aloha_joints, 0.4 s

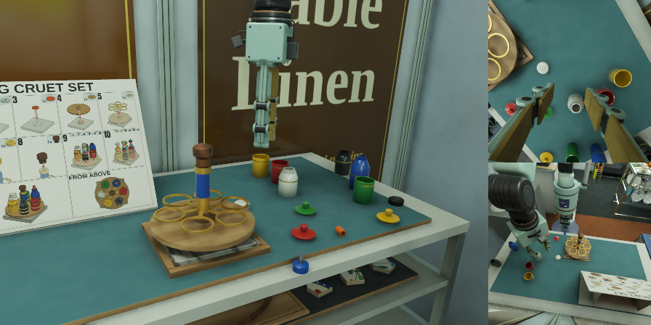R joints 1 44 82 1 55 132, 912 -2 167, -2 2 -100, 73 -68 -2, 62. Torso joints 161. Camera 174 451 381, 83 -45 -32, -47 -88 3
[0.009, 0.764, 1.439, 0.019, 0.956, 2.302, 0.35, 0.161]

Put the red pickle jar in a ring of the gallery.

[0.082, 0.867, 1.320, 0.002, 0.956, 2.200, 0.35, 0.161]
